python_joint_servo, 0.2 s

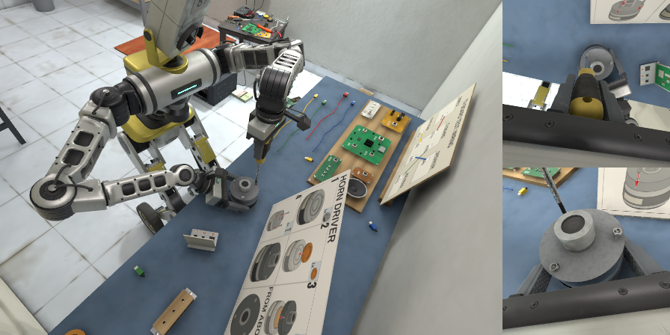R joints 83 56 -101 129 -151 31 56, 439 -52 805, 56 66 -50, 76 -65 0, 92. L joints 116 5 -87 65 -68 105 -106, 453 -15 995, 0 0 -100, 17 -99 0, 33. Torso joints 238. Base. Camera 749 -440 1538, -39 51 -77, 71 69 10
right.servo_j([1.453, 0.974, -1.767, 2.258, -2.630, 0.538, 0.982])
right.gripper.move(0.092)
left.servo_j([2.021, 0.081, -1.518, 1.142, -1.184, 1.831, -1.845])
left.gripper.move(0.033)
torso.move(0.238)
base.move(0.000, 0.000, 0.000)

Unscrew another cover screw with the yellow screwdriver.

right.servo_j([1.453, 0.971, -1.768, 2.259, -2.633, 0.545, 0.981])
right.gripper.move(0.088)
left.servo_j([2.000, 0.085, -1.499, 1.156, -1.208, 1.835, -2.034])
left.gripper.move(0.018)
